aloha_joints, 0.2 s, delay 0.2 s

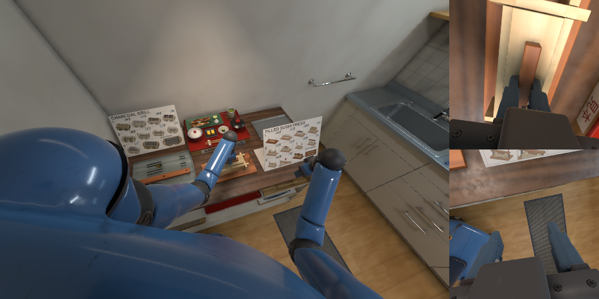R joints -4 16 113 0 -111 -37, 550 -180 1108, 30 2 -95, 63 -76 18, 64. L joints -1 20 76 0 -97 132, 560 205 938, 0 0 -100, 75 66 -1, 17. Torso joints 825. Base. Head 24 54. Camera 97 30 1742, 54 24 -81, 41 -91 0
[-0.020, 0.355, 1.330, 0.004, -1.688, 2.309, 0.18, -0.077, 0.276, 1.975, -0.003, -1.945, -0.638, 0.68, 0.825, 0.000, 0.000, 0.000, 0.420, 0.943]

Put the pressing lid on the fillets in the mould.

[-0.020, 0.356, 1.297, 0.004, -1.656, 2.309, 0.00, -0.078, 0.275, 1.976, -0.003, -1.945, -0.638, 0.68, 0.825, 0.000, 0.000, 0.000, 0.419, 0.943]
